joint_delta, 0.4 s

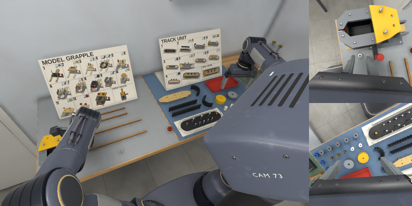R joints 0 12 -28 76 -12 84 -7, 411 -454 161, 0 0 -100, 34 94 0, 110. L joints 14 5 18 115 -51 66 -78, 382 336 83, 11 39 -91, 97 -26 0, 30. Torso joints 411. Base. Camera -43 204 749, 61 -29 -73, -39 -92 4

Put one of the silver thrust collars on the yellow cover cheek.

R500499500501500500500500 L507534486533462449547500 B500500500
